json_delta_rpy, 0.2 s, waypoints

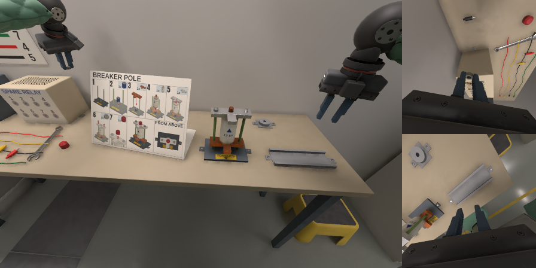R 476 -413 213, 0 0 -100, -57 -82 0, 27. L 858 493 271, 26 36 -90, -81 58 0, 16. Camera 144 -8 453, 76 -7 -64, -9 -100 0

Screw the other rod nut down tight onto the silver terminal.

{"right": {"position": {"x": -0.1, "y": -0.3, "z": 0.0}}, "left": {"position": {"x": -31.6, "y": -39.6, "z": 26.9}, "rotation": {"roll": -0.1, "pitch": 0.2, "yaw": 0.1}, "grip": 0.00}}
